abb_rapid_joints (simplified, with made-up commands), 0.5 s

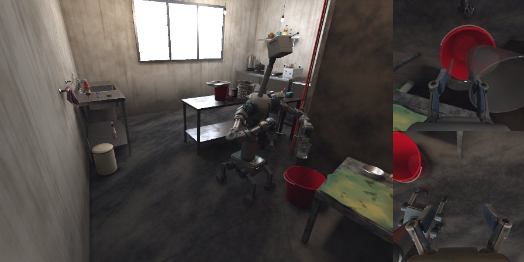R joints 51 56 -29 134 69 -106 36, 434 -259 790, 24 8 -97, 35 -94 1, 96. L joints 63 52 -68 113 -117 87 79, 459 232 624, 3 -3 -100, -38 93 -3, 48. Torso joints 181. Base. Camera 1151 -1555 1537, -74 54 -40, 59 81 0
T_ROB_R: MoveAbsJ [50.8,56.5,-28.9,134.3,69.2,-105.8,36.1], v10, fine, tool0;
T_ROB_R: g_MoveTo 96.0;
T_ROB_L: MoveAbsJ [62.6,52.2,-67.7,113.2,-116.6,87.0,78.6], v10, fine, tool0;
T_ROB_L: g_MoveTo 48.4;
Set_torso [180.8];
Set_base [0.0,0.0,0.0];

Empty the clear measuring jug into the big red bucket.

T_ROB_R: MoveAbsJ [50.7,56.6,-28.8,134.3,69.2,-105.7,35.9], v10, fine, tool0;
T_ROB_L: MoveAbsJ [62.9,39.0,-65.6,91.1,-117.8,76.1,71.7], v300, fine, tool0;
T_ROB_L: g_MoveTo 38.9;
Set_base [0.1,-0.1,0.0];
